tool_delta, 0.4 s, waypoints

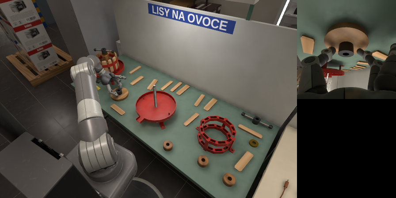R -300 879 1002, 49 87 -11, 22 0 97, 65, tips 0 -45 176, 30 125 157, 0 43 178, -30 125 157. Base. Camera 926, -5 70 71, 100 7 0

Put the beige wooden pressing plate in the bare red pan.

R500500500500500500491t500505500i500500500m500495500r500500500
